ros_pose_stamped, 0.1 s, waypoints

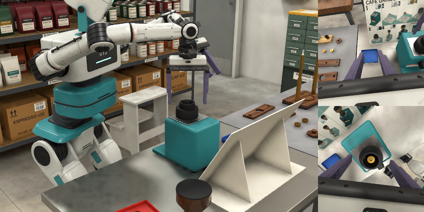R 558 -39 243, 1 0 -100, -88 -47 0, 118. L 560 210 287, 72 -19 -67, -26 -97 0, 44. Base. Camera 1128 -1237 729, -47 81 -36, 87 50 -1
right_pose: {position: {x: 0.5577, y: -0.0392, z: 0.2432}, orientation: {x: -0.857, y: 0.515, z: -0.004, w: 0.000}}
right_gripper: {position: 0.1178}
left_pose: {position: {x: 0.5598, y: 0.2104, z: 0.2871}, orientation: {x: 0.905, y: -0.119, z: 0.404, w: 0.054}}
left_gripper: {position: 0.0435}
base: {forward: 0.0000, left: 0.0000, turn_left: 0.000}

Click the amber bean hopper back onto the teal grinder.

right_pose: {position: {x: 0.5778, y: -0.0945, z: 0.2505}, orientation: {x: -0.903, y: 0.423, z: -0.078, w: 0.011}}
right_gripper: {position: 0.1280}
left_pose: {position: {x: 0.5596, y: 0.2096, z: 0.2873}, orientation: {x: 0.906, y: -0.121, z: 0.403, w: 0.054}}
base: {forward: 0.0000, left: 0.0000, turn_left: 0.001}
